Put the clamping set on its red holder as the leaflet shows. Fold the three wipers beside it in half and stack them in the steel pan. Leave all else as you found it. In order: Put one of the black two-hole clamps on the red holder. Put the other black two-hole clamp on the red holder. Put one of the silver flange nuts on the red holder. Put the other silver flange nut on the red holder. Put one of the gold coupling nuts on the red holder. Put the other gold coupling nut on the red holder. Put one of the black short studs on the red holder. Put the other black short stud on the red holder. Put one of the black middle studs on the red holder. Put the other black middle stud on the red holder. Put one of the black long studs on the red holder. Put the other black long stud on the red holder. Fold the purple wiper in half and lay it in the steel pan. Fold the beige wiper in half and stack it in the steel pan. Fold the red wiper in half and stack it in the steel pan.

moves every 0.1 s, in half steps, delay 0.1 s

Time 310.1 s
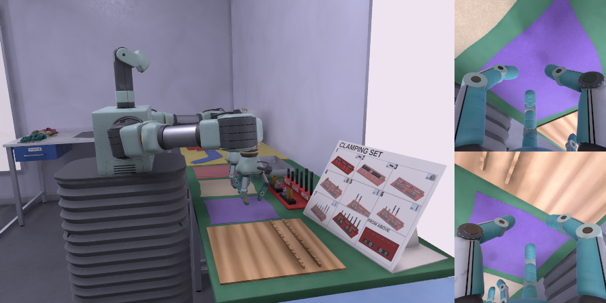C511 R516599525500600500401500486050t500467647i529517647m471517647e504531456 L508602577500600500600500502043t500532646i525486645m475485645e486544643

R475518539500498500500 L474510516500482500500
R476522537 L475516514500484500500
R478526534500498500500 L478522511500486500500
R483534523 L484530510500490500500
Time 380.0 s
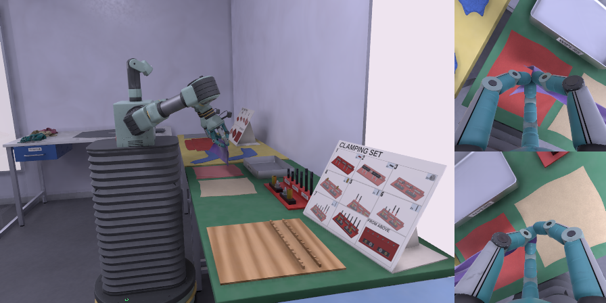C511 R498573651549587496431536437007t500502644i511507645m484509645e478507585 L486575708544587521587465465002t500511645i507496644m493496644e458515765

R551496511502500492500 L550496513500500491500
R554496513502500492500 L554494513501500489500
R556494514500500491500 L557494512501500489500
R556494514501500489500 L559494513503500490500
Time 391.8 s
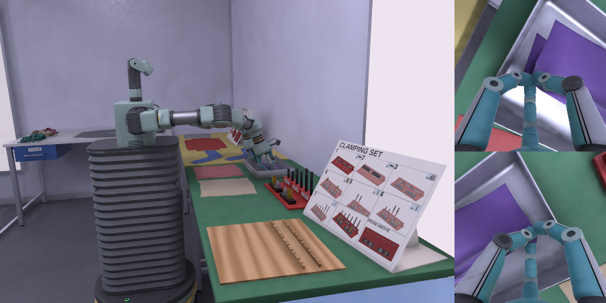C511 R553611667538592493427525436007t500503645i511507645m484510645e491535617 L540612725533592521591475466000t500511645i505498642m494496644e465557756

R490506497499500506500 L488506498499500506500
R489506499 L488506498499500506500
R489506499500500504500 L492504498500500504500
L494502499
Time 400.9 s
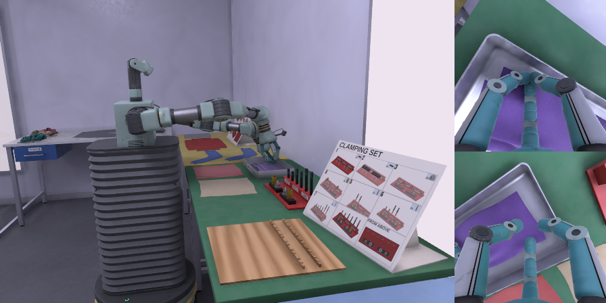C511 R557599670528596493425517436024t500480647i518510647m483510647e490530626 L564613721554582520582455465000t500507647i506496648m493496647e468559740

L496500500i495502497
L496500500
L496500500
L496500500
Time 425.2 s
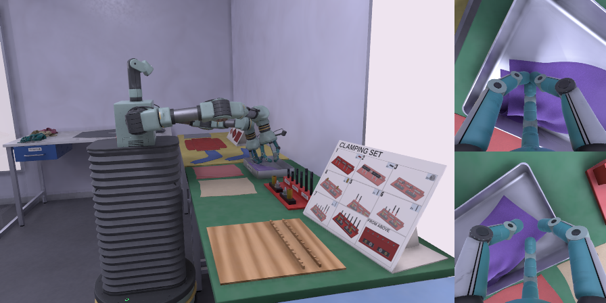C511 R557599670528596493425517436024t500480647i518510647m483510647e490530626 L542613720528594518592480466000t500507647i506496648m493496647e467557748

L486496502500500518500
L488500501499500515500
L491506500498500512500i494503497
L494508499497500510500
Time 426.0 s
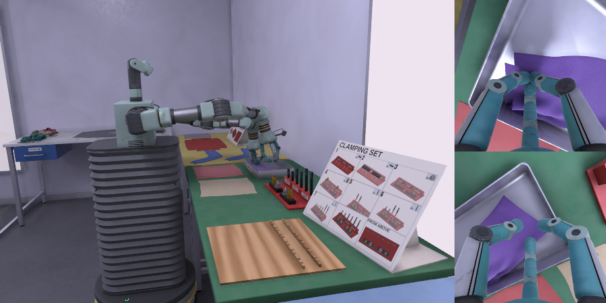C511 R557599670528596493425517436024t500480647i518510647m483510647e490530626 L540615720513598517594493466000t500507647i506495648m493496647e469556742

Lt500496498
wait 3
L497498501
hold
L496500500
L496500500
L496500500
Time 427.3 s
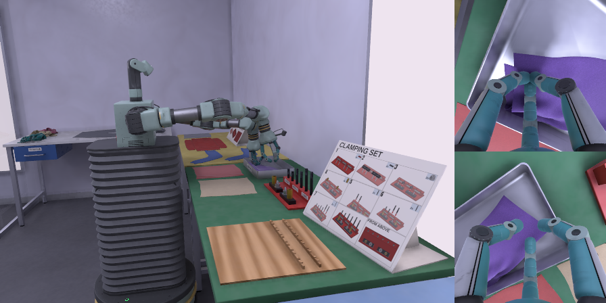C511 R557599670528596493425517436024t500480647i518510647m483510647e490530626 L540616720513598517594493466000t500507647i506495648m493496647e469556742

L496502500t500492496i490506494m508504495
Lt500489494i487508491m512506492
L496502500m511506493
Lt500489495i487508492
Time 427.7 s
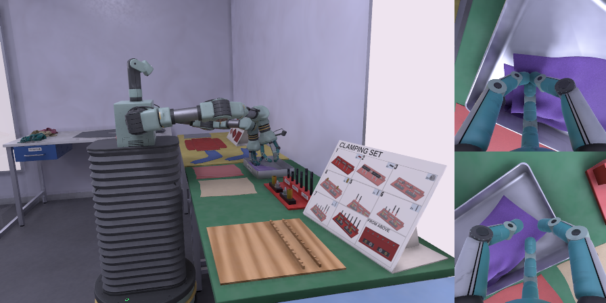C511 R557599670528596493425517436024t500480647i518510647m483510647e490530626 L540617720513598517594493466000t500506647i505496647m494496646e468557742

L496502500
Lt500489495i487509492m511507494
L496498500
hold
L497498501
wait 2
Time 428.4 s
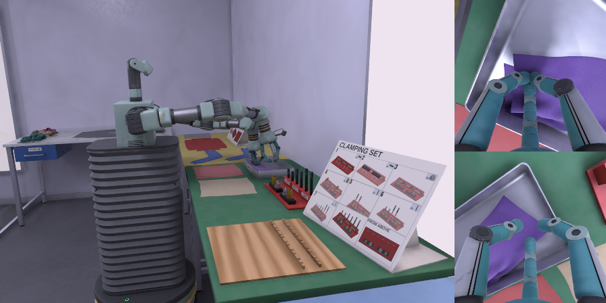C511 R557599670528596493425517436024t500480647i518510647m483510647e490531626 L540617720513598517594493466000t500506647i506496648m494496646e468557742

L496498500
hold
L497498501
L499498502501498498500
L504498502500498496500
L506498501501500494500
L510500503501500494500
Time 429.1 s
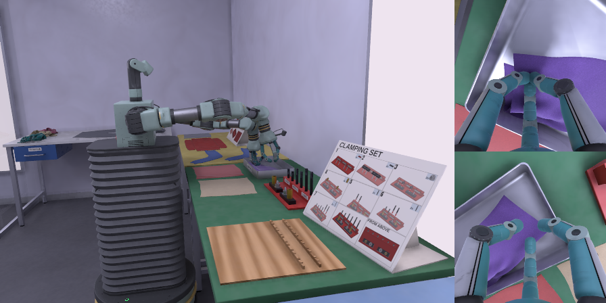C511 R557599670528596493425517436024t500480647i518510647m483510647e490530626 L540617720514598517594493467000t500506647i506496648m494496646e469557741

L511500501502500492500
L511498501502500492500
L511498501500500491500
L512498502500500491500
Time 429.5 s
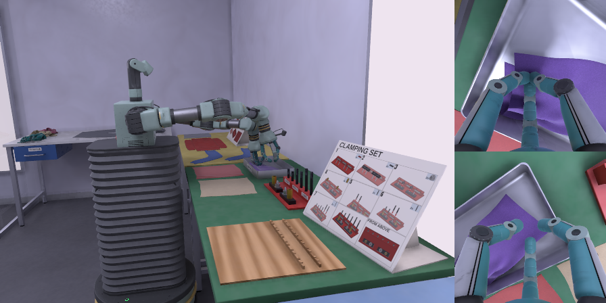C511 R557599670528596493425517436024t500480647i518510647m483510647e490530626 L543617721518597518594489467000t500506647i506496648m494496646e469557741

L512500504500500491500
L512500504502500492500
L510500503502500492500
L511498501502500492500
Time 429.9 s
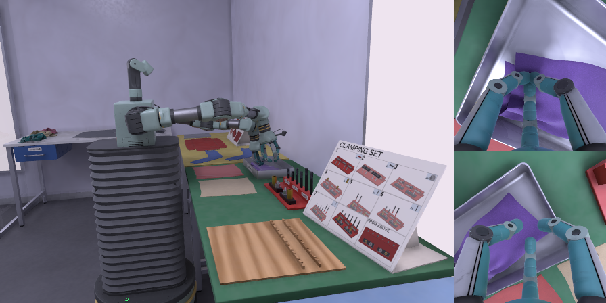C511 R557599670528596493425517436024t500480647i518510647m483510647e490530626 L545617721522596518593485467000t500506647i506496648m494496646e469557741

L512500502501500489500
L512500502501500489500
L512500504502500492500
L510500503502500492500
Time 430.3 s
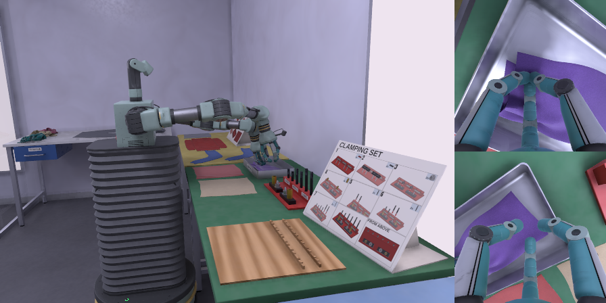C511 R557599670528596493425517436024t500480647i518510647m483510647e490530626 L549616721527594519592480467000t500506647i506496648m494496646e468558741

L511498501502500492500
L512500502500500491500
L512500504500500491500
L510500503502500492500
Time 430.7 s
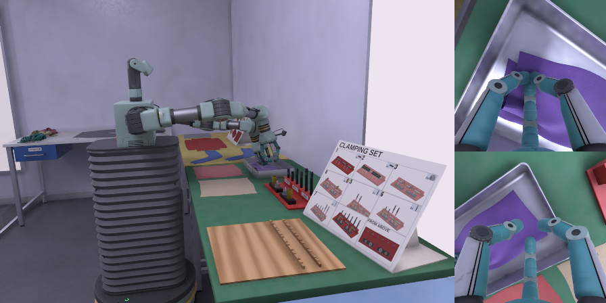C511 R557599670528596493425517436024t500480647i518510647m483510647e490530626 L551616722532593520591476466000t500506647i506496648m494496646e469558740

L507500504502500492500
L505500503
L504500502500500496500
hold
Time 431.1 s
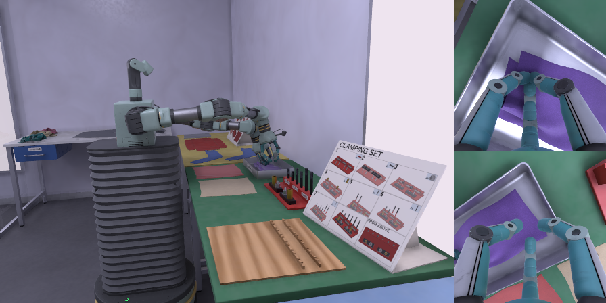C511 R557599670528596493425517436024t500480647i518510647m483510647e490530626 L553616722536591521590472466000t500506647i506496648m494496646e468558740

hold
hold
R489494494t500499500i501500500m499501500 L496488500
R479490489t500490500i508505500m491505500 L492476498t500485491i481512487m516509489
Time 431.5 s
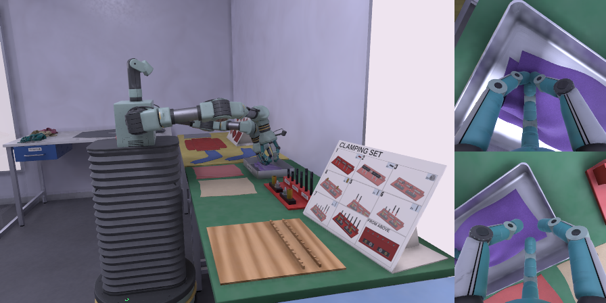C511 R557599670528596493425517436024t500480647i518510647m483510647e490530626 L554616722537591521590472466000t500506647i506496648m494496646e468558740

R465484481499500502500t500482500i515509500m484509500 L489458494499500502500t500484491i480512486m517510488
R455480474t500477500i520512500m480511500 L485444490i481512486
R447480468500500504500 L479436484498500504500t500497496i493505493m505504494
R444484461500500504500 L474434480499500506500t500520500i516492499m484491500
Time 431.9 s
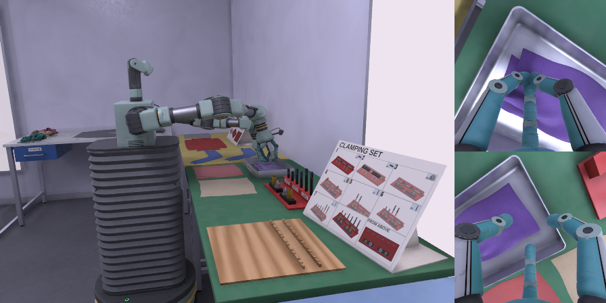C511 R552597667527596492425516436061t500460647i533519647m467519647e490527620 L553610721536591521590472466000t500505647i505496648m494496646e469556742

R444488457499502506500 L468438474498500508500t500538501i528485500m470483501
R445492455499502506500 L464442470498500508500t500534501i530483501m468482502
R448492452499502506500 L455454465495502509500t500523499i524486500
R448494452499502506500 L450464462497502510500
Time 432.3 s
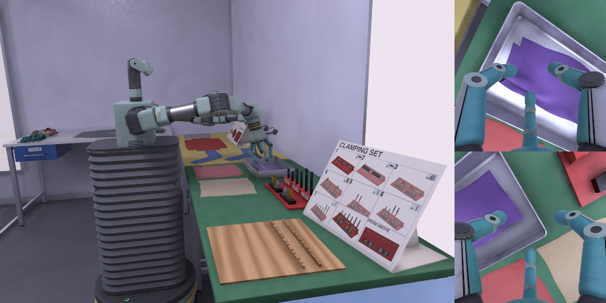C511 R544595660525597492424514436074t500455647i539523647m462522647e489523609 L549601717533592520591475466050t500536648i526485647m472484647e469551743

R450494449499502506500 L445478458497502510500
R450498449499502506500 L444490452499502511500m499499500
R454500446498502508500 L444496452499502511500
R457502444 L444500452499502511500
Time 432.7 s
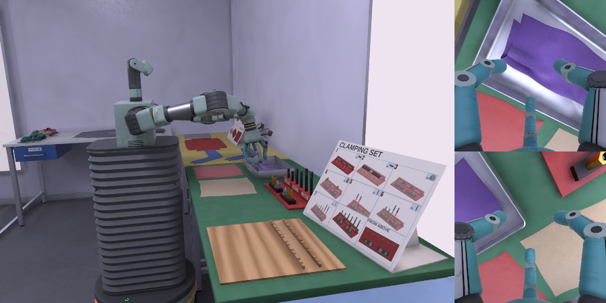C511 R534595651521597491423511437074t500455647i539523647m461522647e486521598 L539597709527595518592480466074t500545646i539477646m461478647e469548744

R458502442499502506500 L445500453497502510500
R458504442499502506500 L444502452497500510500
R460502443499502506500 L444502452497500510500
R460502443499500506500 L444502452499502511500
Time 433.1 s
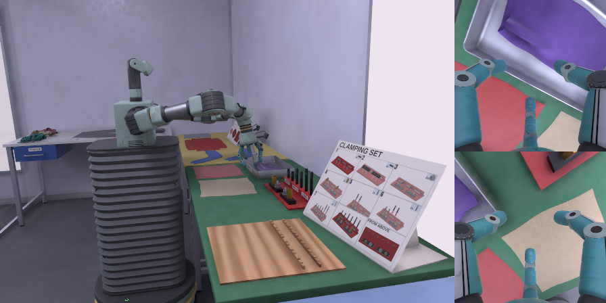C511 R527596640517598490422508438074t500455647i539523647m461522647e483520588 L530598700522596516592485465074t500545646i539477646m461478647e469547743

R460502443499500506500 L445502455499502511500
R460504443499500506500 L443500454499502511500
R460504443499502506500 L443500454497502510500
R460504443499502506500 L443500454499502511500
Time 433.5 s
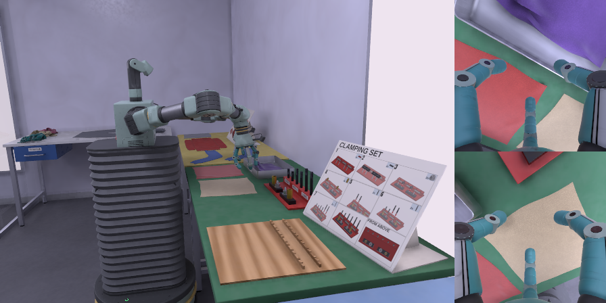C511 R521597630514599490422505438074t500455647i539523647m461522647e479520578 L521599692516597515593490464074t500545646i539477646m461478647e470546741

R459504445499502506500 L445502453499502511500
R461504446499502506500 L445504453499502511500
R462508444499502506500 L446508452497502510500
R462512444499502506500 L448510452497502510500
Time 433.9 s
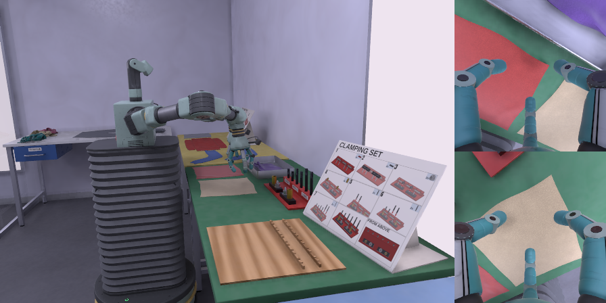C511 R514598620510599490421502439074t500455647i539523647m461522647e474521569 L511600684511598514593495463074t500545646i539477646m461478647e471544737

R461516446499502506500 L449516451498502508500
R460520447 L451518452498502508500
R461524450497502505500 L453522453498500508500
R463528451497500505500 L454524451498500508500
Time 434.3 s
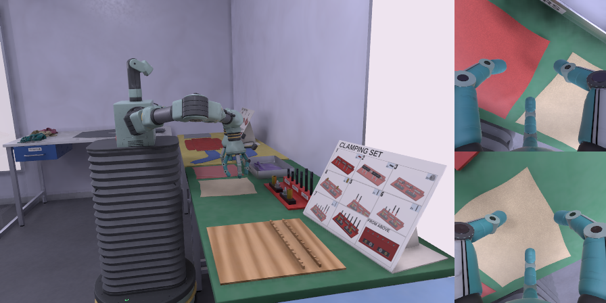C511 R509601612507599489420499440074t500455647i539523647m461522647e469523561 L504602676507599513592499462074t500545646i539477646m461478647e471545732

R464530452499500506500 L454526451500500509500
R463530451499500506500 L455526452498502508500
R465526455500502504500 L460522456499502506500
R470522462 L465518464499500506500
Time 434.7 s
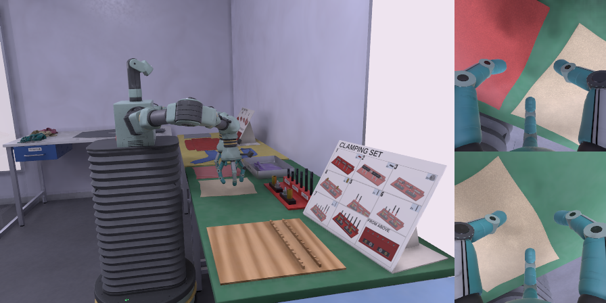C511 R502607602504599488420496440074t500455647i539523647m461522647e463526554 L496607666501599513592504462074t500545646i539477646m461478647e471547726

R476516472499500502500 L472514472
R483510480499500502500 L479510480
R489504490499500502500 L488504489499500502500
hold
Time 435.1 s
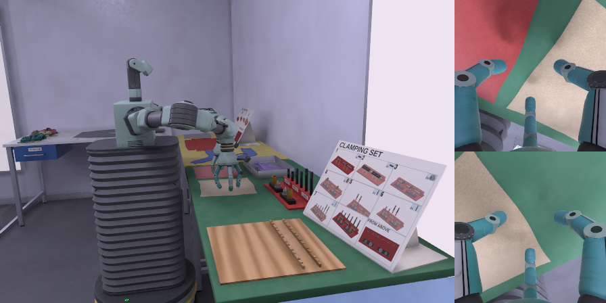C511 R499610597502599488420495440074t500455647i539523647m461522647e459528550 L491610661499599513592506462074t500545646i539477646m461478647e471549721

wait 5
R499496502 L498496504
hold
R498496504
hold
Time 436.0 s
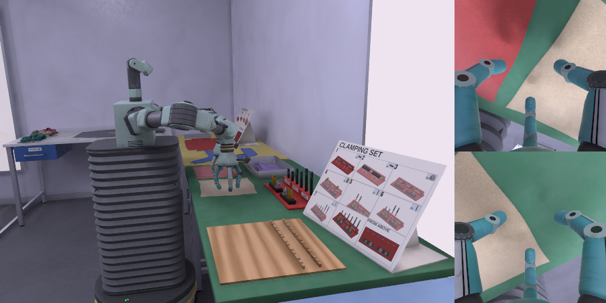C511 R498610596502599488420494441074t500455647i539523647m461522647e459529549 L491610661498599512592506462074t500545646i539477646m461478647e471549721

hold
hold
R499502502 L497502501
R499506502 L497506501
R499510502 L497512501
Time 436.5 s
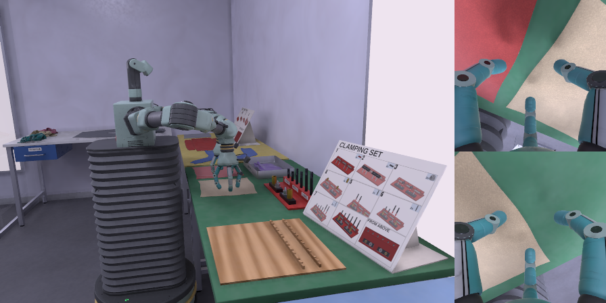C511 R498611597502599488420494441074t500455647i539523647m461522647e459529549 L491610661498599512592506462074t500545646i539477646m461478647e471549721

R497512501 L499512502
R497514501 L499514502
R497514501 L498514504
R496514503 L496516503500502500500
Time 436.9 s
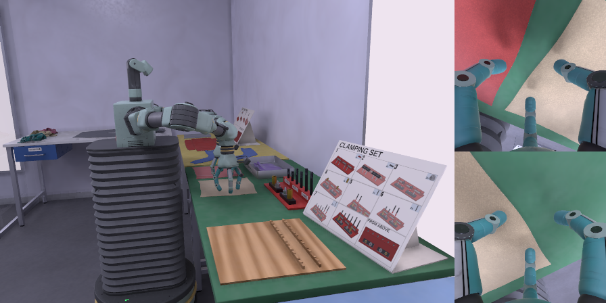C511 R499613597502599488420494441074t500455647i539523647m461522647e460530550 L491613661498599512592506462074t500545646i539477646m461478647e471551721

R498514504 L498516504
R498512504 L499512502
R499508502 L499508502
L497504501
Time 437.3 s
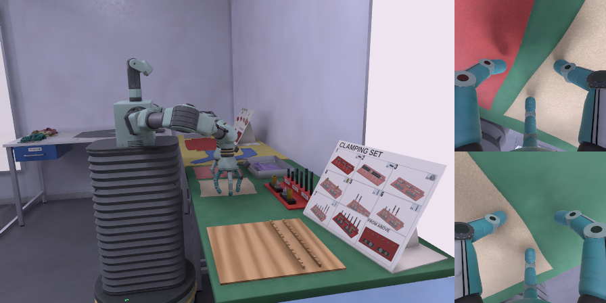C511 R499616597502599488420494441074t500455647i539523647m461522647e460531550 L491616661498599512592507461074t500545646i539477646m461478647e471554721

R497500501
hold
hold
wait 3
R497498501 L497498501
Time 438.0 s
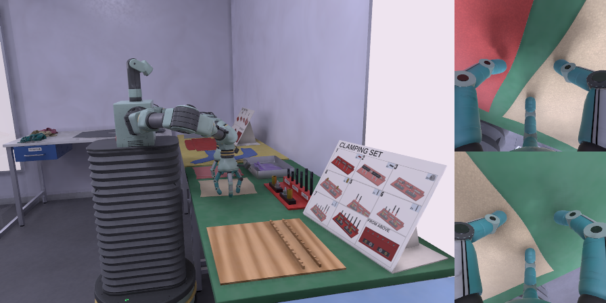C511 R499617597502599488420494441074t500455647i539523647m461522647e460532550 L491617661498599512592507461074t500545646i539477646m461478647e471554721

R497500501 L497500501
R497502501 L497504501
R497504501 L498506504
R497506501m499501500 L498506504
R498504499
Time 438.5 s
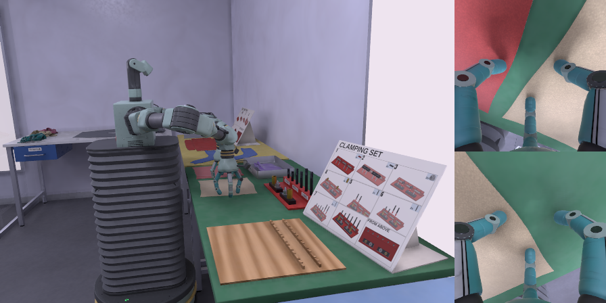C511 R498617597502599488420494441074t500455647i539523647m462522646e460532550 L491617661498599512592506461074t500545646i539477646m461478647e470555721

hold
hold
L498504504501500498500m500499500
hold
Rm499501501
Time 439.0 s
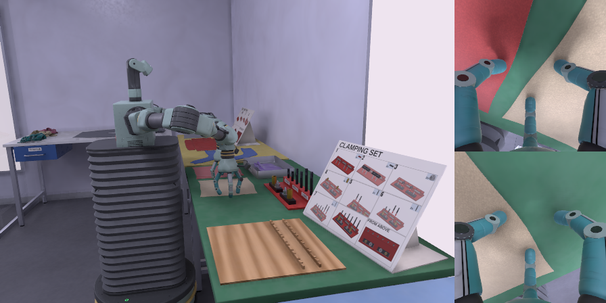C511 R499617597502599489420494441074t500455647i539523647m461522646e460532550 L491617661498599512592506461074t500545646i539477646m461478646e470555721

hold
Lt500500501
R497504501m499502501
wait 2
Rm498502501
R498504499499500502500 Lt500501500m500500501
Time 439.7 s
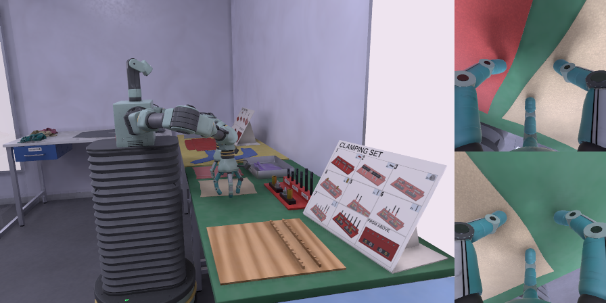C511 R499617597502599489420494441074t500455647i539523647m461523646e461532550 L491617661499599512592505461074t500545647i539477646m461477646e470555721

hold
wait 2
R497504501t500501500i499499500m499500501 L499504502t500499500
R496504503t500506499i493496498m507496499 Lt500494499i493504499m508504499
Rt500511498i486492496m514492497 L498504499t500488498i485509497m515508497
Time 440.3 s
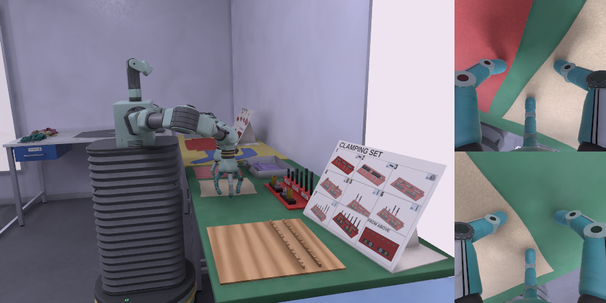C511 R499617597501599489420494440074t500455647i539523647m461523646e461532550 L491617661499599511592506461074t500545647i539477646m461478646e470555721

R496504503t500516497i480489495m520488495 Lt500484496i480511495m520512495
R498502504t500515497i483490495m519488495 L496504498t500483496i483510495m518511495
Rt500515497i487492497m514491496 Lt500485497i487508496m513508496
R494498503t500495503i510506504m490505504 L496500500t500505503i510494504m490494504
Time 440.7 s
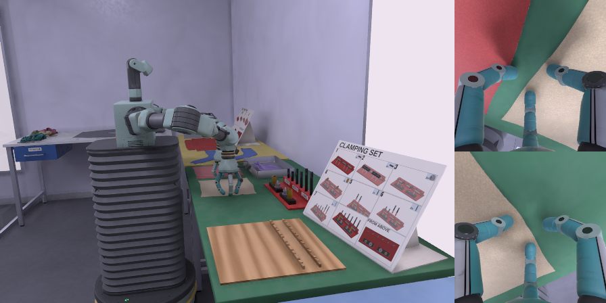C511 R499618597501599489420494440045t500465645i524514643m475515643e461532551 L492618661499599512592506461044t500534644i524486643m476486643e470556720

Rt500489504 Lt500512504
Rt500486504 Lt500516505
Rt500487503m493504502 L500500500t500515504m492495502
R500498500t500489502m495503501 L499498502t500513503m493496502
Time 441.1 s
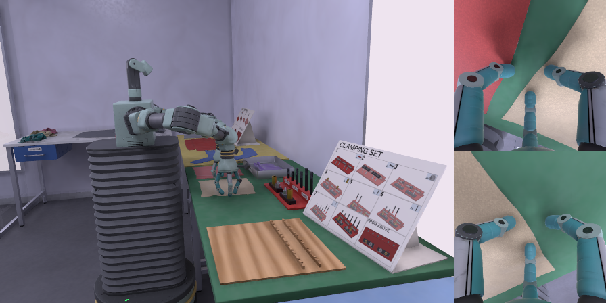C511 R498618598501599488420494441050t500467646i529517646m472516646e461532551 L491618660499599512592506461048t500532645i529483646m473484645e470555720

Rt500490502m495503501 Lt500513503m493497502
Lt500512502
Lt500510501m495498501
Rm497502501 Lt500510501
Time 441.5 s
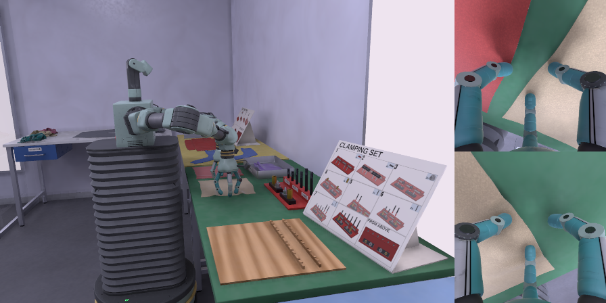C511 R498617597501599488420494441058t500462647i531518646m468518646e461532551 L491617660499599512592506461057t500537647i531482646m468482647e470555720

Rt500496500i500499500m498501500 Lt500507501m497499500
Rt500503499i496498499m503498499 Lt500496499i496502499m504502499
R500502504t500510497i489494497m511494497 L500502500t500488497i489507497m512507496
Rt500516495i483490494m518490494 L500502500t500483495i483510494m519511493
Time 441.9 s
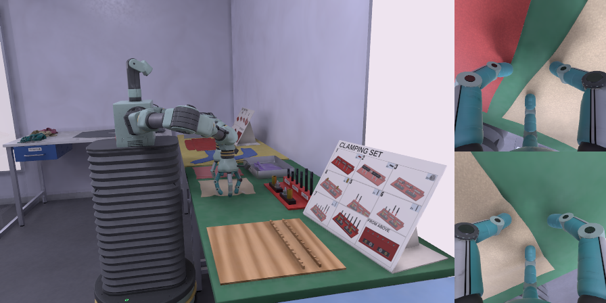C511 R498617597501599488420494441058t500462647i531518646m468519646e461532551 L491617660499599512592506461058t500539647i531482646m468481647e470555720

Rt500516495i484491494m517490494 Lt500484496i485509495m517510494
Rt500510498i491495497m510494497 Lt500505502i507496503m493496503
Rt500490504i513507505m488507505 Li513493505
Ri516509506 Lt500510503
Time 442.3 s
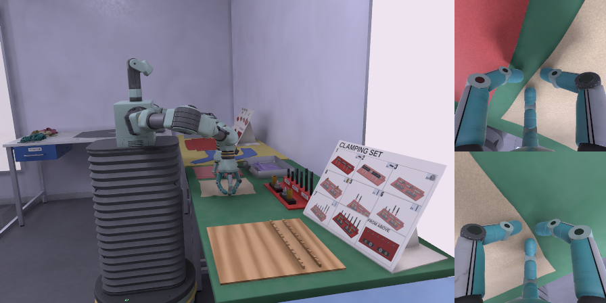C511 R498618598501599488420493441020t500479642i514508641m485509641e461532551 L491618660499599512592506461033t500527644i520488644m480488644e470555720

Lt500507502
Rt500493501 Lt500506501m495497501
Rt500494501m495502501 Lt500506501
R499498502m495502501 L499498502m495497501
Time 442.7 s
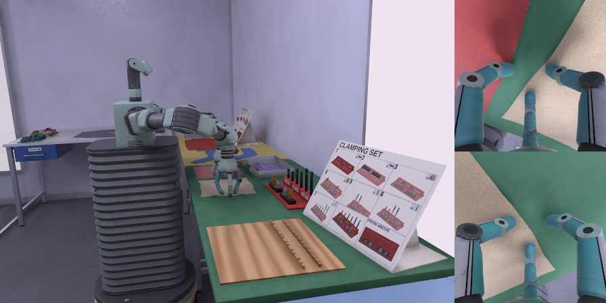C511 R498618598501599488420494441048t500469646i529517646m473516646e461532551 L491618660499599512592506461049t500532646i530483647m473484646e470555720

Rt500494502m495503501 Lm495497501
R497498501m495502501 Lt500505502m495498502
Rm495502501 Lm496498501
hold
Lm497499501
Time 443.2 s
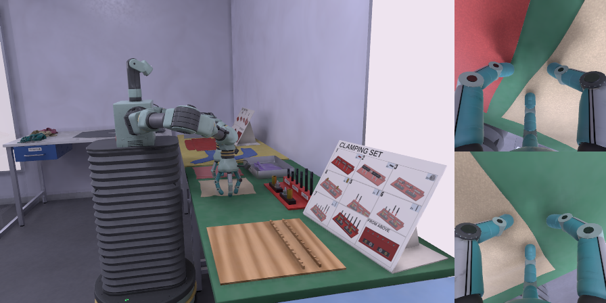C511 R498617598501599488420494441053t500465647i530517647m470517646e461532551 L491617660499599512592506461053t500535647i530483647m470482647e470555720

hold
Lt500503500
Rt500498500 Lt500502500
Rm498501501
L497500501
hold
R497498501t500499500 L497498501
R497496501 L497496501
R497494501t500494500i505503500m493504500 L497494501t500506500i505497500m493497500
R497492501t500485500i513507500m484509500 L497492501t500516499i512493500m484492499
R496490503t500480500i519511500m474515498 Lt500521499i519489500m475486498
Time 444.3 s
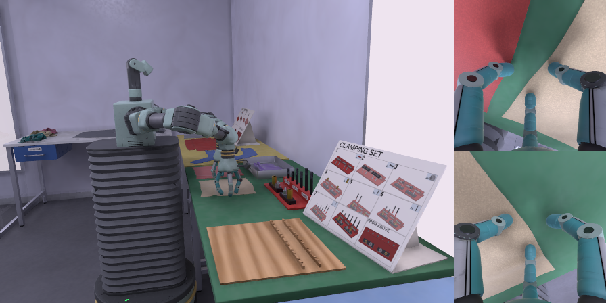C511 R498617598501599488420494441055t500463647i530517647m469518647e461532551 L491617660499599512592506461055t500537647i530483647m469482647e470555720

R499490502t500476500i523513500m476514499 L498490504t500523500i523487500m477487499
R499490502t500483500i518510500m485509499 L498490504t500517500i518489500m485491500
R498490499m495503500 L498490504m494496500
R499492497 L497492505m499499500
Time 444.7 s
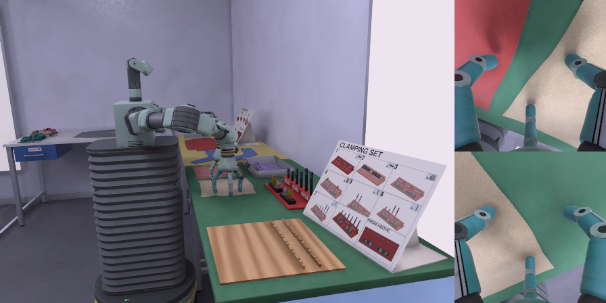C511 R498616598501599488420493441111t500437647i553531647m443533646e461531551 L491616660499599512592506461110t500563647i553470647m443468646e471554720

R497492496 Lt500501500
R498494495 L496494507
R497494496 L496494507
R498496495 L498494508
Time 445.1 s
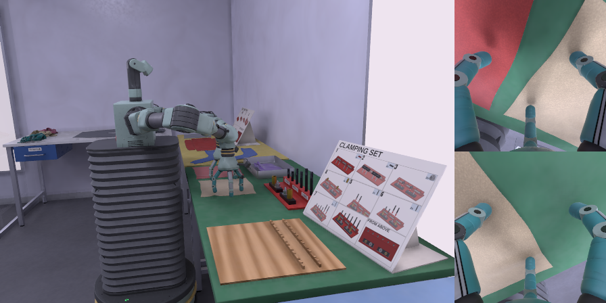C511 R498615597501599488420494441116t500434647i557533647m442533646e460531550 L491615661499599512592506461117t500567647i557467647m442467646e471553721

R498496495 L498496508
R497496494 L498496508
R497496494 L496496507
R496494495 L496494507
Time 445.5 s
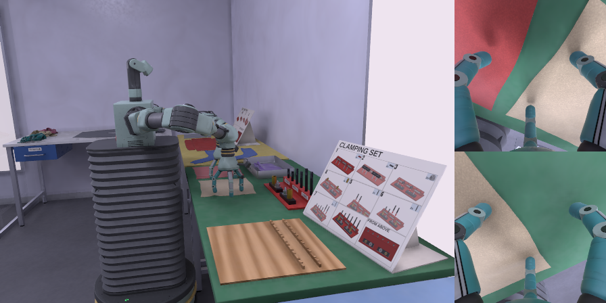C511 R499615596501599488420494441116t500434647i557533647m442533646e459531549 L491615662499599512592506461117t500567647i557467647m442467646e471553722

R497494496 L496496507
R497496496498500499500 L498496508
R498498495 L498498508
R498498495 L498498508
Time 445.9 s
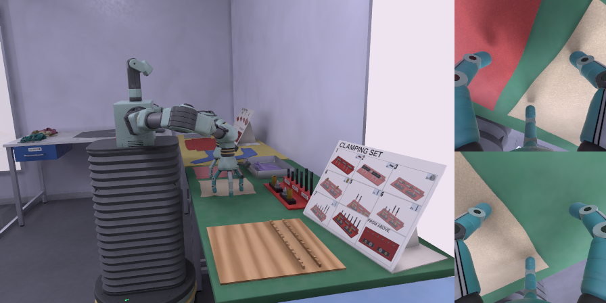C511 R498615595501599488420494441116t500434647i557533647m442533646e459531549 L491615663499599512592506461117t500567647i557467647m442467646e471553723

R497500496 L496500507
R496502498 L497502505
R496504498 L496504503
R497504501 L497504501
